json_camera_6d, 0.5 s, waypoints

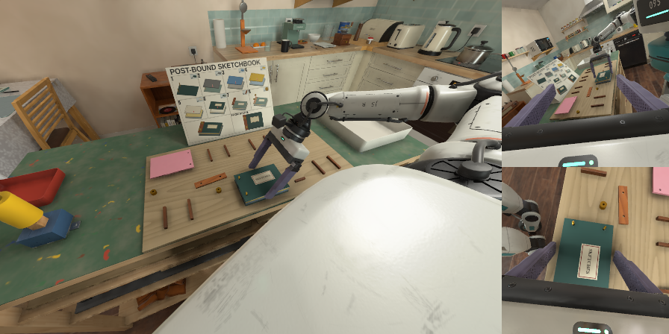R 32 38 535, -48 73 48, -38 -67 64, 121. L -399 113 182, 74 -43 51, 63 71 -31, 128. Base. Head -45 46. Camera 460, 0 -69 -72
{"right": {"position": [0.032, 0.038, 0.535], "rotation": [-0.792, -0.127, -0.597, -0.376, -0.669, 0.642], "gripper": 0.121}, "left": {"position": [-0.399, 0.113, 0.182], "rotation": [0.233, -0.552, -0.801, 0.631, 0.712, -0.307], "gripper": 0.128}, "base": [0.000, 0.000, 0.000], "head": [-0.779, 0.804]}

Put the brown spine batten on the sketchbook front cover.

{"right": {"position": [0.018, 0.020, 0.518], "rotation": [-0.805, -0.107, -0.583, -0.377, -0.667, 0.642], "gripper": 0.107}, "left": {"position": [-0.399, 0.113, 0.182], "rotation": [0.233, -0.552, -0.800, 0.633, 0.711, -0.307], "gripper": 0.128}, "base": [0.000, 0.000, 0.000], "head": [-0.776, 0.804]}
